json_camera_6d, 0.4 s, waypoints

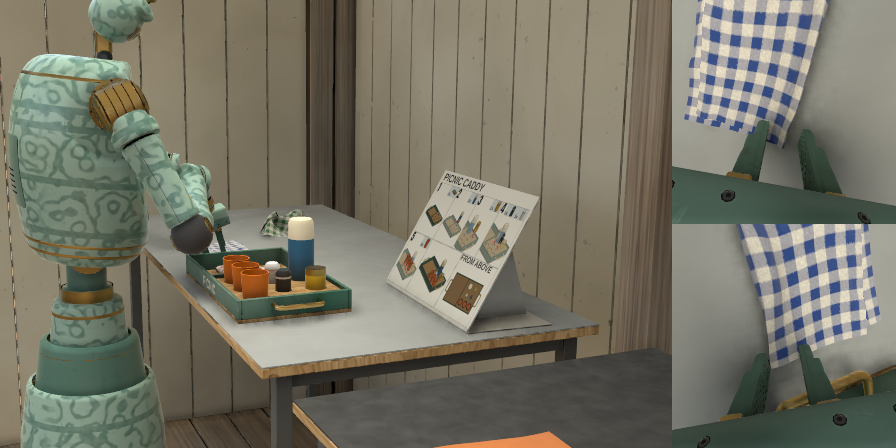R -307 77 2397, 23 89 39, 90 -35 28, 31. L -401 35 2620, 31 94 16, -88 35 -34, 31. Base. Camera 556, 0 -98 -19
{"right": {"position": [-0.307, 0.077, 2.397], "rotation": [-0.381, -0.283, 0.880, 0.896, -0.348, 0.276], "gripper": 0.031}, "left": {"position": [-0.401, 0.035, 2.620], "rotation": [0.373, 0.039, -0.927, -0.875, 0.346, -0.338], "gripper": 0.031}, "base": [0.000, 0.000, 0.000]}

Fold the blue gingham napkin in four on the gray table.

{"right": {"position": [-0.322, 0.080, 2.390], "rotation": [-0.381, -0.283, 0.880, 0.923, -0.178, 0.342], "gripper": 0.035}, "left": {"position": [-0.417, 0.037, 2.614], "rotation": [0.379, 0.038, -0.925, -0.915, 0.169, -0.367], "gripper": 0.035}, "base": [0.000, 0.000, 0.000]}
